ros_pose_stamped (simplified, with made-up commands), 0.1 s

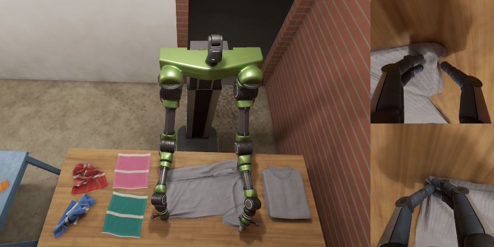R 747 -279 811, 8 0 -100, -94 -34 -7, 0, tips 0 -4 145, 12 6 148, -12 6 145. L 801 231 815, 21 0 -98, 87 -46 19, 33, tips 0 25 145, 12 -25 147, -12 -25 147. Base. Camera 798 -151 2293, -46 1 -89, 1 100 0
right_pose: {position: {x: 0.7465, y: -0.2792, z: 0.8112}, orientation: {x: -0.818, y: 0.573, z: -0.031, w: 0.022}}
right_gripper: {position: 0.0000}
right_thumb: {thumb_x: 0.0000, thumb_y: -0.0040, thumb_z: 0.1446}
right_index: {index_x: 0.0115, index_y: 0.0064, index_z: 0.1475}
right_middle: {middle_x: -0.0115, middle_y: 0.0064, middle_z: 0.1446}
left_pose: {position: {x: 0.8013, y: 0.2311, z: 0.8148}, orientation: {x: 0.849, y: 0.518, z: 0.091, w: 0.055}}
left_gripper: {position: 0.0332}
left_thumb: {thumb_x: 0.0000, thumb_y: 0.0253, thumb_z: 0.1452}
left_index: {index_x: 0.0115, index_y: -0.0251, index_z: 0.1468}
left_middle: {middle_x: -0.0115, middle_y: -0.0248, middle_z: 0.1467}
base: {forward: 0.0000, left: 0.0000, turn_left: 0.000}

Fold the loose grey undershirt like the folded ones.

right_pose: {position: {x: 0.7466, y: -0.2792, z: 0.8111}, orientation: {x: -0.818, y: 0.573, z: -0.031, w: 0.022}}
right_thumb: {thumb_x: 0.0000, thumb_y: 0.0208, thumb_z: 0.1291}
right_index: {index_x: 0.0115, index_y: -0.0173, index_z: 0.1351}
right_middle: {middle_x: -0.0115, middle_y: -0.0098, middle_z: 0.1368}
left_pose: {position: {x: 0.8019, y: 0.2316, z: 0.8216}, orientation: {x: 0.851, y: 0.514, z: 0.091, w: 0.055}}
left_gripper: {position: 0.0331}
left_thumb: {thumb_x: 0.0000, thumb_y: 0.0252, thumb_z: 0.1452}
left_index: {index_x: 0.0115, index_y: -0.0249, index_z: 0.1469}
left_middle: {middle_x: -0.0115, middle_y: -0.0258, middle_z: 0.1465}
base: {forward: -0.0002, left: 0.0000, turn_left: 0.000}
